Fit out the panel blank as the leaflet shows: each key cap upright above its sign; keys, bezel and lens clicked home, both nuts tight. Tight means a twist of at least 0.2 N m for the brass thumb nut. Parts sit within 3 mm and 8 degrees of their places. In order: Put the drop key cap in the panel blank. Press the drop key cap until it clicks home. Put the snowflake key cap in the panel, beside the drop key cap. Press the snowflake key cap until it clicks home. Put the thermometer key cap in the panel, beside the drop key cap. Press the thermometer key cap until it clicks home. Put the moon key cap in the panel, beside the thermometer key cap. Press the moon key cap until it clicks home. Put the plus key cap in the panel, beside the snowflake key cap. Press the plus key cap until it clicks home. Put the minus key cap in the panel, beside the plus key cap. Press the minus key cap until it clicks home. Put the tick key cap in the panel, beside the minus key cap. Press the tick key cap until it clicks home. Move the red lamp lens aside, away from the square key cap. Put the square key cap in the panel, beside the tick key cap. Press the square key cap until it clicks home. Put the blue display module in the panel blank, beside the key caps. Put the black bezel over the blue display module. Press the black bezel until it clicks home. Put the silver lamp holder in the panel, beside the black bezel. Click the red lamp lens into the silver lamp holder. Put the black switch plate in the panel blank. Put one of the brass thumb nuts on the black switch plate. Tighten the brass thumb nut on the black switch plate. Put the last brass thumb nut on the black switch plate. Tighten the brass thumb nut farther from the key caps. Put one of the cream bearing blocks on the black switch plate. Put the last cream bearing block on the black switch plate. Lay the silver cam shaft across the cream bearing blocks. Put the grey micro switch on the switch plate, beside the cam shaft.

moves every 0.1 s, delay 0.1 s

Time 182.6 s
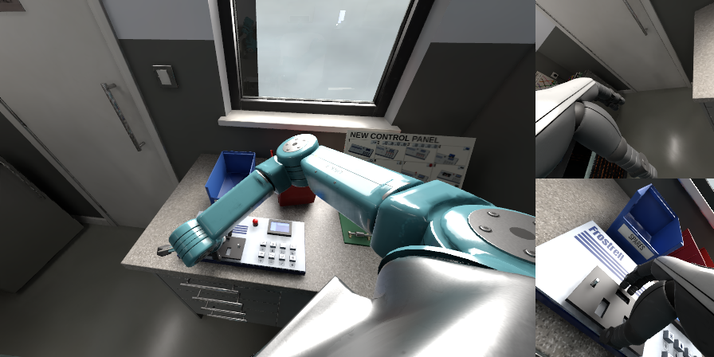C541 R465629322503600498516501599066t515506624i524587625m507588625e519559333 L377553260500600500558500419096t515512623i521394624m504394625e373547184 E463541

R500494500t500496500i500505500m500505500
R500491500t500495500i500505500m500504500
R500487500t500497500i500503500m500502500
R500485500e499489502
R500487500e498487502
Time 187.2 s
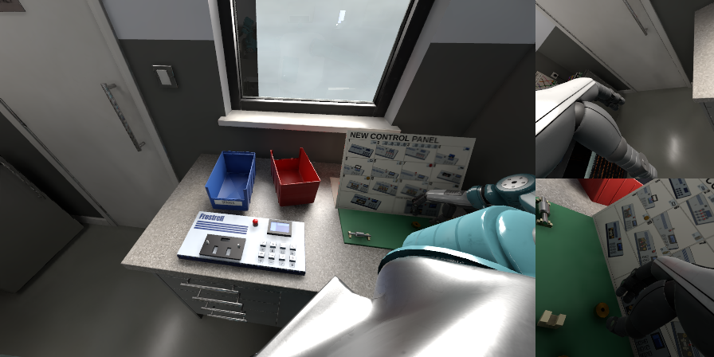C541 R633626341500600500446500584033t515523624i524570625m507571625e619560261 L377553260500600500558500419096t515512623i521394624m504394625e373547184 E463541

R497515498
R499515499
R499513499
R500510499
R500507500
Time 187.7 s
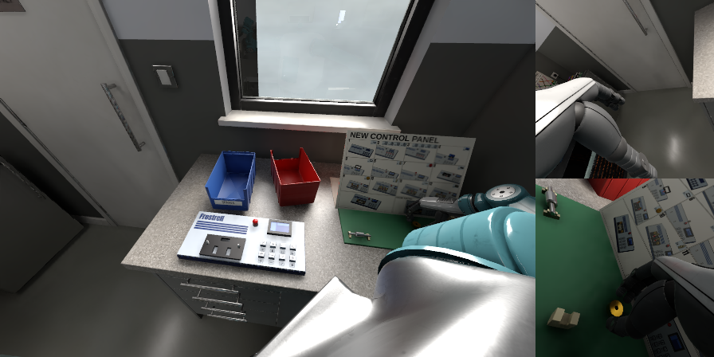C541 R632633340500600500446500584033t515523624i524570625m507571625e618564261 L377553260500600500558500419096t515512623i521394624m504394625e373547184 E463541

hold
hold
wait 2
Rt500503500i500498500m500497500
R500500500500499500500t500505500i500496500m500495500
Rt500505500m500494500
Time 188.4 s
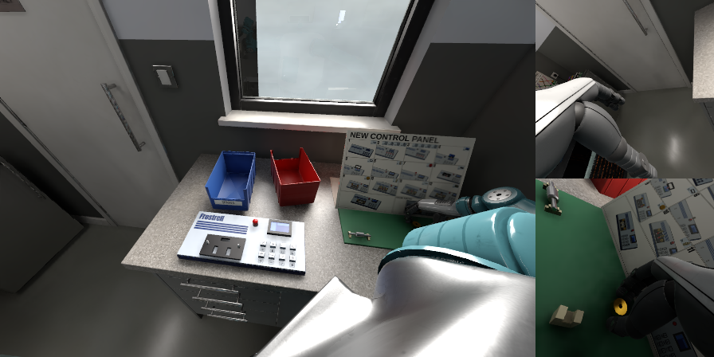C541 R632634340500600500446500584032t515523624i524570625m507571625e617564261 L377553260500600500558500419096t515512623i521394624m504394625e373547184 E463541

R500500500500501500500t500505500i500496500m500494500
R500500500500501500500t500504500i500496500m500494500
R500500500500499500500t500504500i500496500m500494500
R500500500500499500500t500504500i500496500m500499499
R500499500500501500500t500499500i500496500m500500499
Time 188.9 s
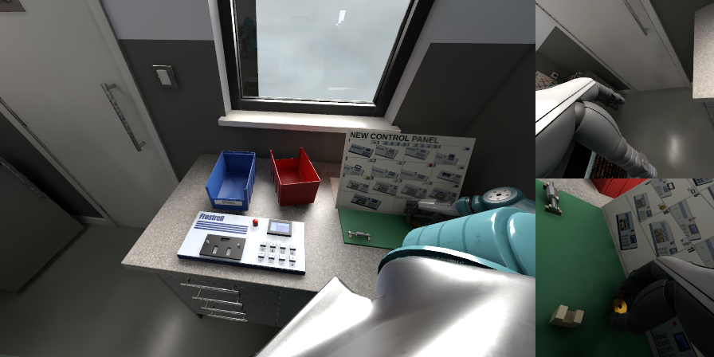C541 R632634340500600500445500584019t515529625i524564625m507562626e617564262 L377553260500600500558500419096t515512623i521394624m504394625e373547184 E463541

R500493500500500500500t500504499i499499500m500497499
R499486500500497500500t501509497i499498499m499494498
R492477499500493500500
R483470497500488500500t501510498i499497499
R469470495500482500500t500509498i499496499m500495498
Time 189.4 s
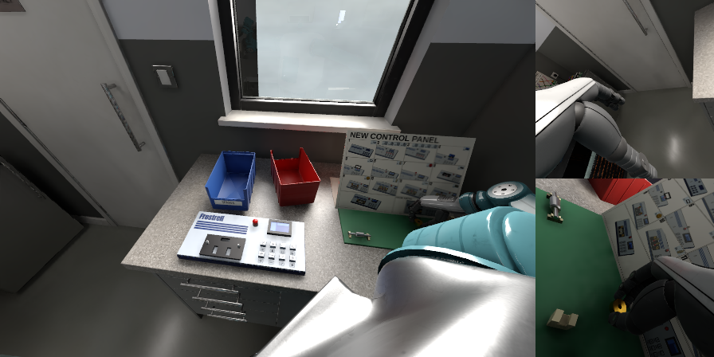C541 R629627340500600500440500580017t516530624i524564625m506561625e619560260 L377553260500600500558500419096t515512623i521394624m504394625e373547184 E463541

R455476493500477500500i499495499m500494498
R445485492500473500500t500511497
R441493491500471501500t500512496i499494498m500493497
R440498492499469501500t500513496
R441500492499467501500
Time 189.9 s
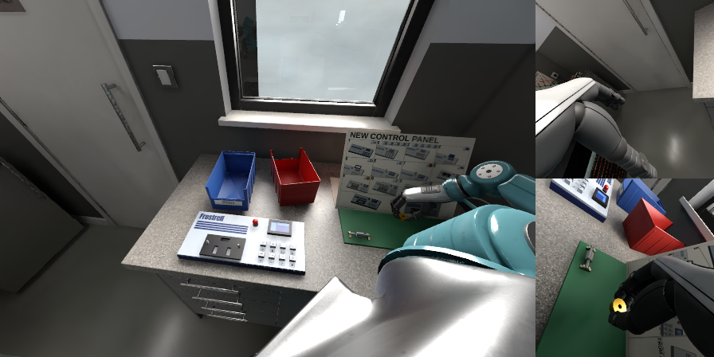C541 R607618337501600500414500550017t515531624i524563625m506561625e620556259 L377553260500600500558500419096t515512623i521394624m504394625e373547184 E463541

R442500491500466501500
R442500491500465501500
R443500492500464500500
R444500492500464500500
R445500492500465501500e489495549
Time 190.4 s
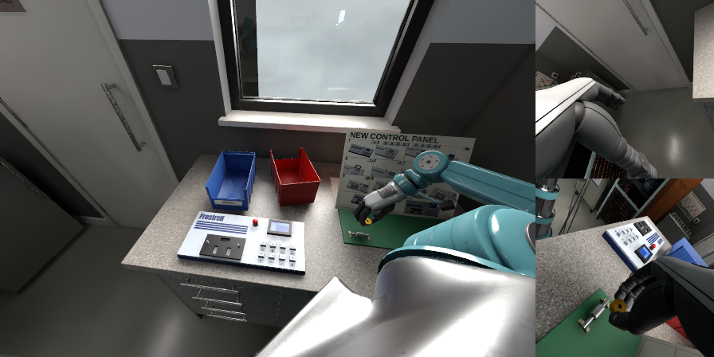C541 R573618333501600500402501483016t515531624i524563625m506561625e619553279 L377553260500600500558500419096t515512623i521394624m504394625e373547184 E463541

R445500492499465501500
R445499492500464500500e477480562
R445499492500464500500e467475567
R444500491500465501500
R443500491500465501500
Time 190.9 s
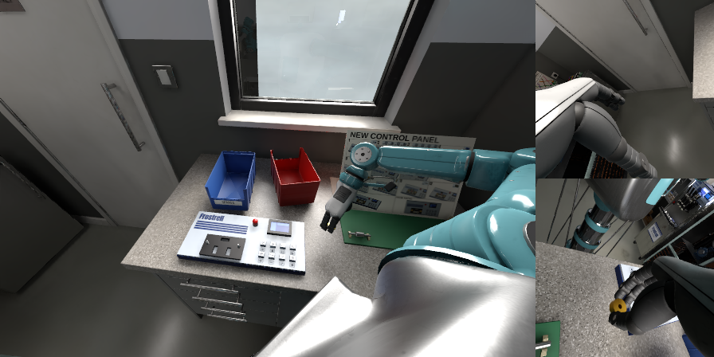C541 R543618329501600500433501426016t515531624i524563625m506561625e605544311 L377552260500600500558500419096t515512623i521394624m504394625e373547184 E463541

R443500492500465500500
R443500492500466500500
R442499491500467501500
R441499491500468501500e422495531
R440500491500469500500e418497522
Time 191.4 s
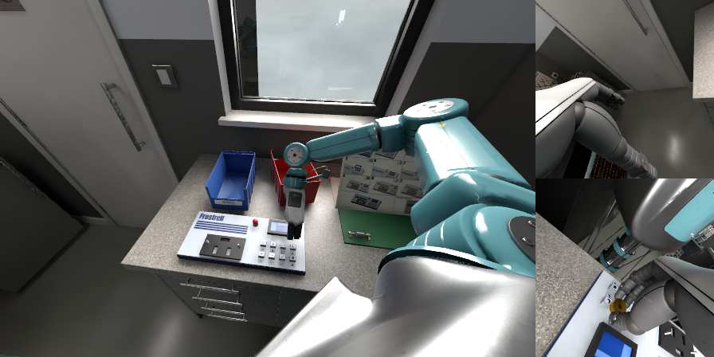C541 R513618325500600500490500401016t515531624i524563625m506561625e568539336 L377552260500600500558500419096t515512623i521394624m504394625e373547184 E463541

R440500491500471500500e419501512
R441501491500474500500e423505503
R446502492500478501500e431505495
R458508493500484501500e447509492
R471512495501489501500
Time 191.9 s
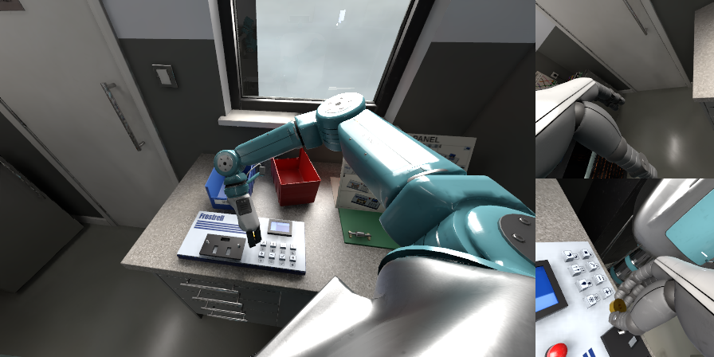C541 R485618322501600499534499406016t515531624i524563625m506561625e536540339 L377553260500600500558500419096t515512623i521394624m504394625e373547184 E463541

R486510497
hold
R500501500500500500500
hold
R500500500
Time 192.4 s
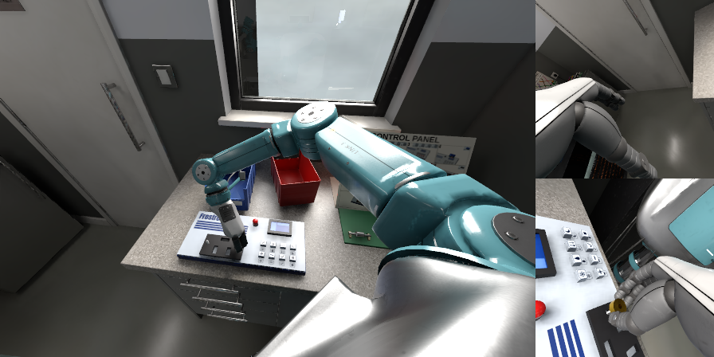C541 R477622320500600500543500410016t515531624i524563625m506561625e525544337 L377552260500600500558500419096t515512623i521394624m504394625e373547184 E463541

hold
Rt499512497e505509501
Re508516501
Re508517500
hold
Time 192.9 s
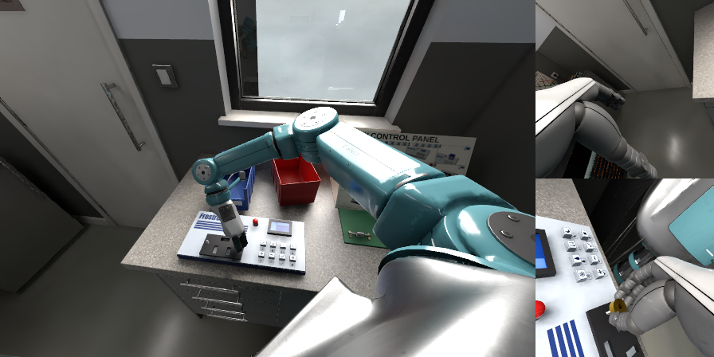C541 R477622320500600500543500410017t514530624i524563625m506561625e527547337 L377552260500600500558500419096t515512623i521394624m504394625e373547184 E463541

hold
hold
hold
R500501500
R500502499
R500504499
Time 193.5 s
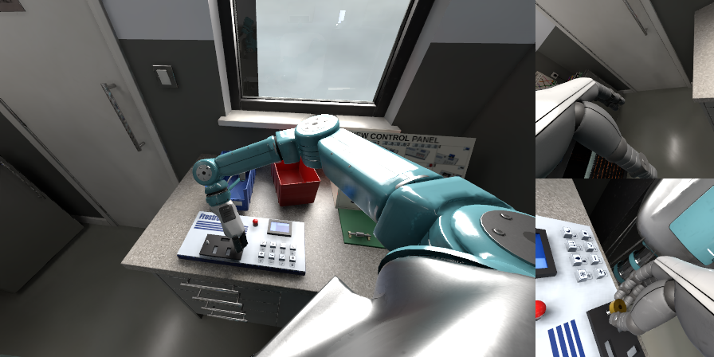C541 R477622320500600500543500410017t514530624i524563625m506561625e528550337 L377553260500600500558500419096t515512623i521394624m504394625e373547184 E463541

R500505499
R500505500500500501500t501513497
R500506500
R500506500
R500505500
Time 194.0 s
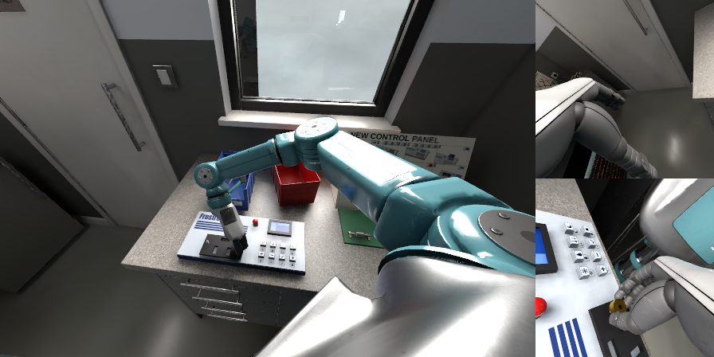C541 R477625320499600500543500410017t514530625i524563625m506561625e528552337 L377553260500600500558500419096t515512623i521394624m504394625e373547184 E463541

hold
R500501499
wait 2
R500502500500518500500t501509498i500497500m500496499
R499502500500536500500t500502500i500499500m500499500
R500502500500549500500t500501500e540501507
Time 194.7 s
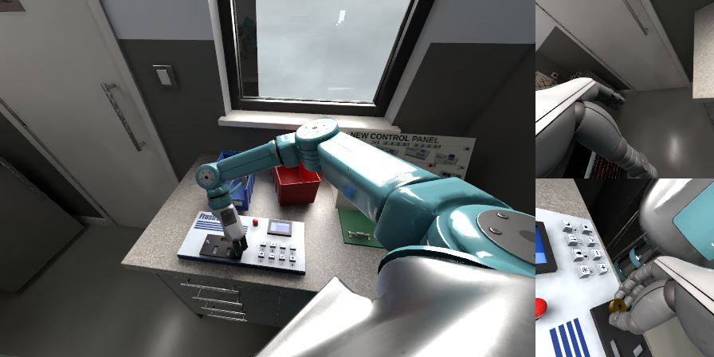C541 R477626320499600501527501404017t514530625i524563625m507561625e534553338 L377553260500600500558500419096t515512623i521394624m504394625e373547184 E463541

R500502500500555500500t500501500
R500501501499558500500e550495503
R500500501499557500500
R501500500499549501500
R501500500500541501500e524485499
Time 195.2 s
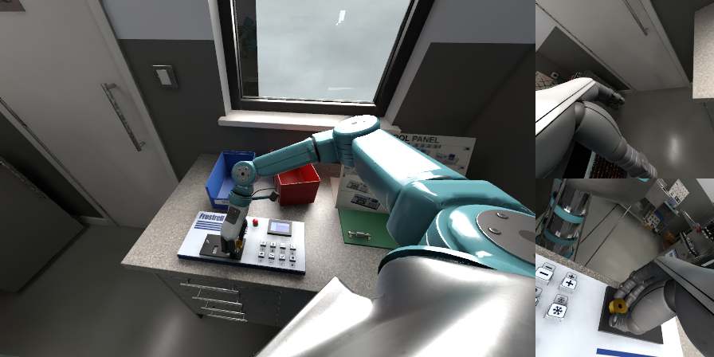C541 R477626320501600501436501424018t513529625i524563625m506561625e556550339 L377552260500600500558500419096t515512623i521394624m504394625e373547184 E463541

R500500501500537500500t502503499
R500500500499534500500
R501500499499530501500t503504499m500498499e512497498
R501500498499528501500e518515495
R500500499500528500500
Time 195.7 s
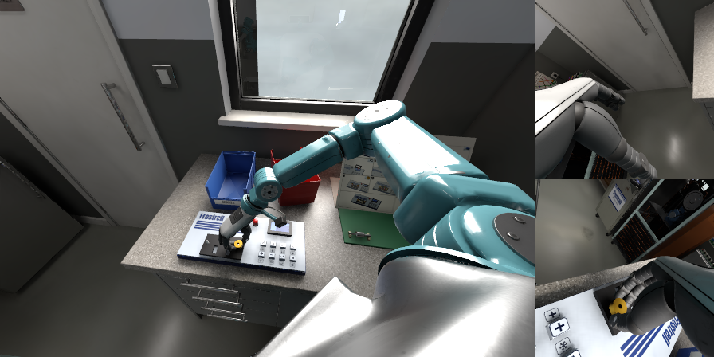C541 R477626320501600500403501475018t513529625i524563625m506561625e563546337 L377552260500600500558500419096t515512623i521394624m504394625e373547184 E463541

R501500499500533500500t503505499m500498499
R500500499500539500500m500497499
R500500500500544500500
R500500500500550500500t503505500i499498499
R500500499501556501500t503506500
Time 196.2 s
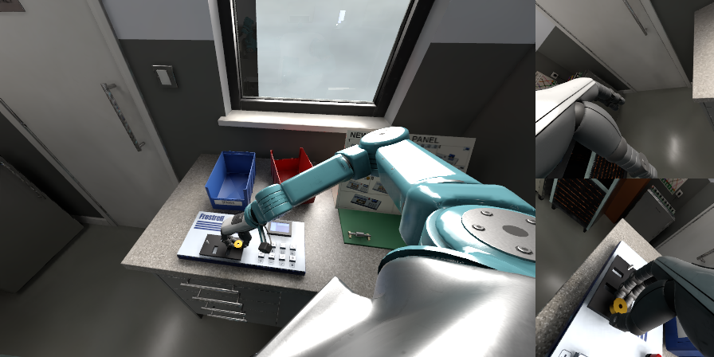C541 R477627321501600499409501542018t513529625i524563625m507561625e564560335 L377553260500600500558500419096t515512623i521394624m504394625e373547184 E463541

R499500499501559500500e457533497
R499500500501555500500t503507499
R499500499501535500500m499497499
Rt504508498
R500500500
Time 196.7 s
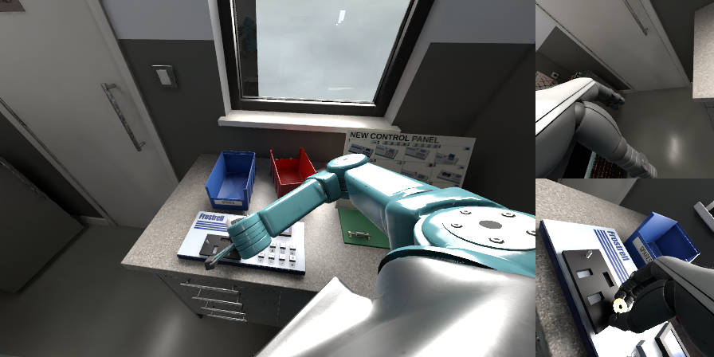C541 R477626321500600500468500595018t513529625i523562625m506561625e549572333 L377553260500600500558500419096t515512623i521394624m504394625e373547184 E463541

Ri500498500
R499500500500500499500t504508498m500496499
hold
R499500500500502499500t503504498i501502499m501501498
R499499499500508500500t503501498i501505499m501504498
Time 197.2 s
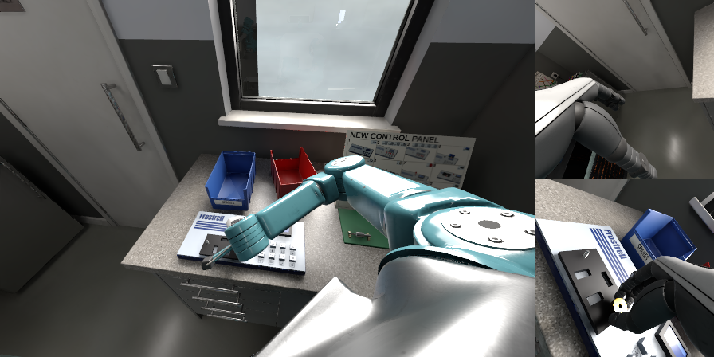C541 R477626321500600500470500595017t514529625i523563625m506560625e548572333 L377553260500600500558500419096t515512623i521394624m504394625e373547184 E463541

Rt503500498i501506499m501505498
R499499500500486499500m500504500e509489505
R500500500500464499500t501500500i500500501
R501500501500449499500i499501501m500503502
R502500501500443499500t498503500i499502501m500501501e546469504
